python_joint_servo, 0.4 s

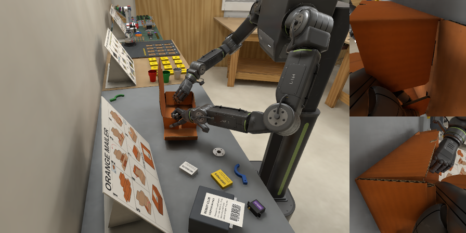R joints 19 38 -52 98 43 -27 -61, 491 -97 837, 66 0 -75, 2 100 1, 30, tips 12 21 104, 18 63 105, 4 63 105, -10 60 102, -23 62 92. L joints 17 38 -51 92 33 -16 -59, 520 122 830, 79 6 -61, -7 100 0, 0, tips 12 -31 105, 15 -39 104, 6 -38 53, -9 -37 46, -18 -35 43. Torso joints 819. Base. Camera 496 975 1463, 1 -82 -57, -100 -1 -1
right.servo_j([0.334, 0.668, -0.915, 1.709, 0.754, -0.476, -1.058])
right.gripper.move(0.030)
right.move_thumb(0.012, 0.021, 0.104)
right.move_index(0.018, 0.063, 0.105)
right.move_middle(0.004, 0.063, 0.105)
right.move_ring(-0.010, 0.060, 0.102)
right.move_little(-0.023, 0.062, 0.092)
left.servo_j([0.298, 0.655, -0.890, 1.610, 0.572, -0.273, -1.030])
left.gripper.move(0.000)
left.move_thumb(0.012, -0.031, 0.105)
left.move_index(0.015, -0.039, 0.104)
left.move_middle(0.006, -0.038, 0.053)
left.move_ring(-0.009, -0.037, 0.046)
left.move_little(-0.018, -0.035, 0.043)
torso.move(0.819)
base.move(0.000, 0.000, 0.000)

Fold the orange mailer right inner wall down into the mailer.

right.servo_j([0.250, 0.609, -0.819, 1.727, 0.516, -0.546, -0.962])
right.gripper.move(0.006)
right.move_thumb(0.014, 0.032, 0.101)
right.move_index(0.018, 0.053, 0.103)
right.move_middle(0.004, 0.056, 0.104)
right.move_ring(-0.010, 0.057, 0.102)
right.move_little(-0.023, 0.058, 0.092)
left.servo_j([0.295, 0.641, -0.895, 1.571, 0.559, -0.229, -1.045])
left.move_thumb(0.017, -0.067, 0.084)
left.move_index(0.021, -0.010, 0.084)
left.move_ring(-0.009, -0.036, 0.048)
